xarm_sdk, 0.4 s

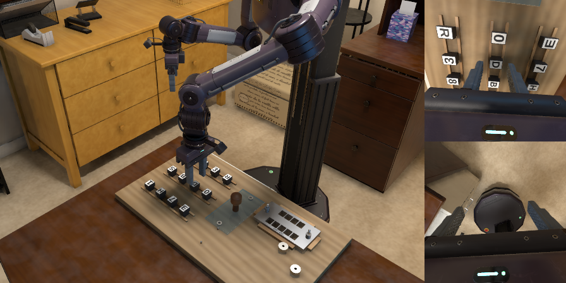R 418 -147 895, 0 0 -100, -34 -94 0, 110. L 493 340 842, 0 0 -100, 89 45 0, 41. Base. Camera 778 1218 1656, -28 -75 -60, -94 35 1
right.set_servo_cartesian([417.6, -147.0, 895.2, 180.0, 0.0, -19.9])
right.set_gripper_position(850)
left.set_servo_cartesian([493.3, 340.2, 841.9, 179.9, 0.0, 116.8])
left.set_gripper_position(315)
base.move(0.0, 0.0, 0.0)

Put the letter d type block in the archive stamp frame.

right.set_servo_cartesian([417.6, -146.3, 891.9, 180.1, 0.0, -19.9])
left.set_servo_cartesian([492.5, 340.7, 839.0, 179.9, 0.0, 116.8])
